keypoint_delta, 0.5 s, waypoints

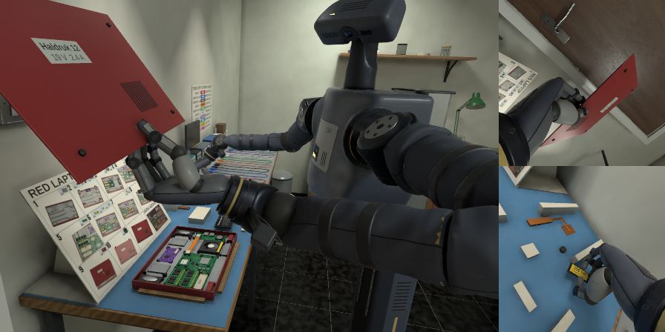R -211 490 1272, -2 100 -1, -95 -2 -31, 8, tips 18 30 107, 18 62 108, 7 44 64, -10 41 57, -22 40 52. L -136 78 392, -50 -86 9, 86 -50 6, 0, tips 15 -41 123, 21 -54 125, 3 -51 125, -12 -49 117, -28 -53 108. Base. Camera 522, 1 29 96, 100 -4 0

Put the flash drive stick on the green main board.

R518476380496500496510501504t500503498i501494497m500501499r499502498l500500500 L500500500500500500500500500t502461476i499523488m502515491r499501500 B500500500
